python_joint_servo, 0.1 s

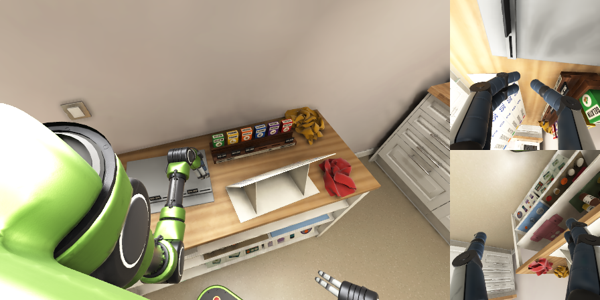R joints -4 -26 119 -32 -80 -77, 363 -239 123, 32 17 -93, -1 98 17, 126, tips 0 -75 146, 12 74 147, -12 74 147. L joints 32 0 94 12 -53 -165, 505 407 118, 21 -30 -93, 74 67 -5, 17, tips 0 18 145, 12 -16 147, -12 -17 146. Torso joints 837. Base. Head 32 52. Camera 94 41 976, 52 33 -79, 53 -85 0
right.servo_j([-0.061, -0.460, 2.077, -0.555, -1.389, -1.336])
right.gripper.move(0.126)
right.move_thumb(0.000, -0.075, 0.146)
right.move_index(0.012, 0.074, 0.147)
right.move_middle(-0.012, 0.074, 0.147)
left.servo_j([0.560, 0.007, 1.633, 0.203, -0.933, -2.878])
left.gripper.move(0.017)
left.move_thumb(0.000, 0.018, 0.145)
left.move_index(0.012, -0.016, 0.147)
left.move_middle(-0.012, -0.017, 0.146)
torso.move(0.837)
base.move(0.000, 0.000, 0.000)
head.move(0.559, 0.908)

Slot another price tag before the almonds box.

right.servo_j([-0.045, -0.444, 2.061, -0.548, -1.384, -1.351])
left.servo_j([0.545, 0.015, 1.621, 0.188, -0.929, -2.862])
base.move(-0.034, 0.029, 0.000)
head.move(0.558, 0.908)
